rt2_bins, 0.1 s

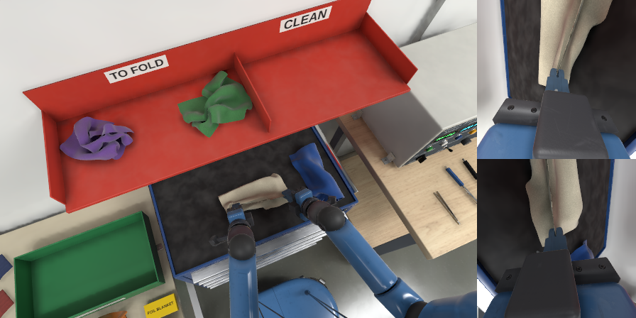R 495 -107 26, 70 18 -70, 71 0 71, 2. L 515 76 27, 69 -18 -70, -71 -1 -70, 2. Base. Camera 238 157 991, 42 -14 -90, -37 -93 -2

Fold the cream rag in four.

0 128 128 128 128 128 128 255 128 128 128 128 128 128 255 128 128 128
